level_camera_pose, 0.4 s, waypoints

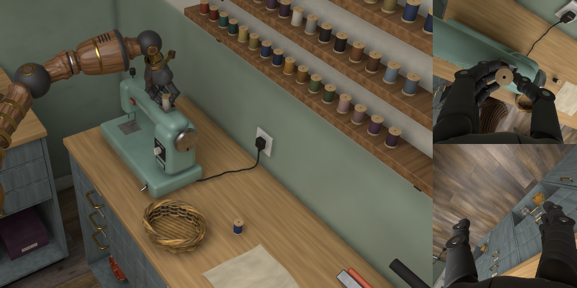R -13 1227 312, 0 100 0, 17 0 99, 126, tips 0 -75 145, 23 74 147, 0 74 147, -23 74 147. L -112 998 1421, 19 96 21, 83 -4 -55, 26, tips 0 21 145, 23 -16 146, 0 -22 147, -23 -16 146. Camera 2202, 3 64 77, 100 -5 0
R497807328500600500517500599126t500500500i500500500m500500500r500500500 L472750605519596521583496445026t500500500i500500500m500500500r500500500

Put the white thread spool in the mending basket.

L473742599519596521582496443012i500499501m500505499r500499501
